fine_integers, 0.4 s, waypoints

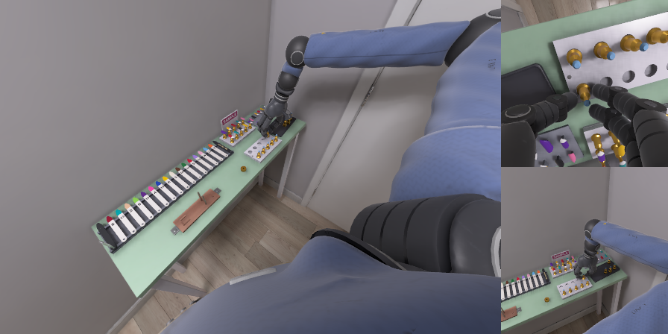R 704 -399 40, 13 19 -97, -18 97 16, 16, tips 0 -21 177, 15 19 179, -15 17 178. Base. Camera 125 -40 571, 58 -27 -77, -42 -91 0
70374,-39895,4038,-2541,29679,2647,1646,0,-2061,17673,1517,1941,17878,-1517,1729,17782,0,0,0

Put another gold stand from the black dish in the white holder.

70352,-40057,5955,-2410,29692,2656,1743,0,-2155,17691,1517,1968,17885,-1517,1845,17789,3,-3,1
